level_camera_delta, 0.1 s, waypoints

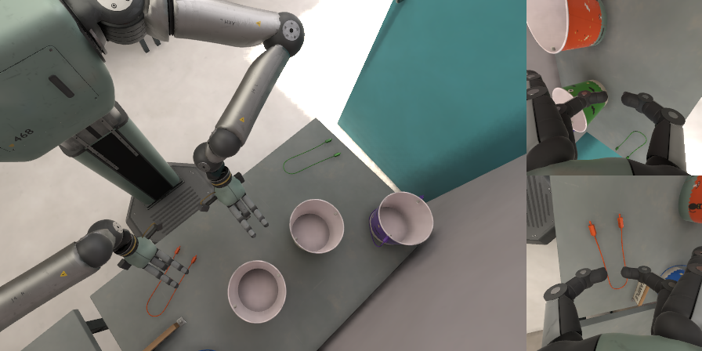R -320 919 60, 28 94 -19, 78 -34 -53, 18, tips 0 -19 129, 23 103 129, 0 17 130, -23 102 130. L -72 867 196, 30 86 -42, -57 51 64, 18, tips 0 19 129, 23 -101 131, 0 -16 130, -23 -101 131. Base. Camera 1029, -1 94 34, 100 1 0

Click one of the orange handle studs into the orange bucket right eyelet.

R509532528511491521501t500501500i500499500m500500500r500500499 L503516515502500499499t500500500i500500499m500500500r500498498 B500500500
